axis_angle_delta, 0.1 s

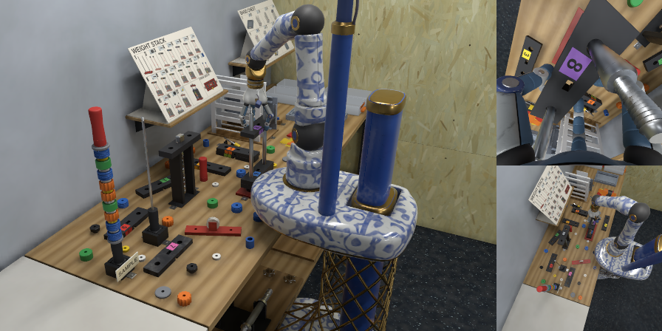R 338 -168 260, 2 1 -100, 100 6 2, 56, tips 0 -48 147, 21 18 145, -29 15 145. Base. Camera -392 1320 955, 40 -79 -46, -89 -45 0

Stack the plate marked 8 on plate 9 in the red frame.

position: 0.0 0.0 -4.0; rotation: -0.32 0.86 -0.39 0.2; gripper: 4.0; thumb: 0.0 3.5 -1.0; index: -0.8 -2.5 -0.9; middle: 0.4 -1.8 -0.5
base: 0.0 0.0 0.0
